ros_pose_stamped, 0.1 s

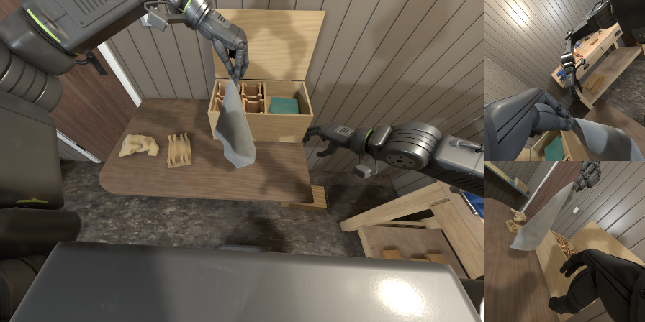R 426 -194 232, 23 20 -95, 71 64 31, 42, tips 13 12 104, 20 66 105, 6 67 105, -8 34 55, -18 33 50. L 486 37 402, -2 -14 -99, 14 98 -14, 0, tips 10 -37 105, 19 -42 105, 4 -43 107, -9 -36 47, -18 -35 43. Base. Head 3 57. Camera 123 3 612, 54 3 -84, 5 -100 0
right_pose: {position: {x: 0.4261, y: -0.1936, z: 0.2322}, orientation: {x: 0.401, y: 0.903, z: 0.141, w: 0.065}}
right_gripper: {position: 0.0424}
right_thumb: {thumb_x: 0.0128, thumb_y: 0.0116, thumb_z: 0.1045}
right_index: {index_x: 0.0198, index_y: 0.0664, index_z: 0.1051}
right_middle: {middle_x: 0.0056, middle_y: 0.0668, middle_z: 0.1051}
right_ring: {ring_x: -0.0084, ring_y: 0.0339, ring_z: 0.0553}
right_little: {little_x: -0.0177, little_y: 0.0333, little_z: 0.0498}
left_pose: {position: {x: 0.4864, y: 0.0367, z: 0.4023}, orientation: {x: -0.069, y: -0.995, z: 0.071, w: 0.005}}
left_gripper: {position: 0.0000}
left_thumb: {thumb_x: 0.0102, thumb_y: -0.0371, thumb_z: 0.1050}
left_index: {index_x: 0.0190, index_y: -0.0416, index_z: 0.1054}
left_middle: {middle_x: 0.0042, middle_y: -0.0429, middle_z: 0.1073}
left_ring: {ring_x: -0.0088, ring_y: -0.0359, ring_z: 0.0467}
left_little: {little_x: -0.0184, little_y: -0.0352, little_z: 0.0425}
base: {forward: 0.0000, left: 0.0000, turn_left: 0.000}
head: {pan: 0.051, tilt: 1.002}

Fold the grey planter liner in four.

right_gripper: {position: 0.0422}
right_thumb: {thumb_x: 0.0126, thumb_y: 0.0115, thumb_z: 0.1047}
right_index: {index_x: 0.0204, index_y: 0.0657, index_z: 0.1056}
right_middle: {middle_x: 0.0049, middle_y: 0.0674, middle_z: 0.1048}
right_little: {little_x: -0.0175, little_y: 0.0333, little_z: 0.0499}
left_pose: {position: {x: 0.4864, y: 0.0368, z: 0.4024}, orientation: {x: -0.069, y: -0.995, z: 0.071, w: 0.005}}
left_thumb: {thumb_x: 0.0149, thumb_y: -0.0587, thumb_z: 0.0966}
left_index: {index_x: 0.0166, index_y: -0.0306, index_z: 0.1007}
left_middle: {middle_x: 0.0043, middle_y: -0.0309, middle_z: 0.1003}
left_ring: {ring_x: -0.0090, ring_y: -0.0361, ring_z: 0.0465}
left_little: {little_x: -0.0178, little_y: -0.0344, little_z: 0.0433}
base: {forward: 0.0000, left: 0.0002, turn_left: 0.000}
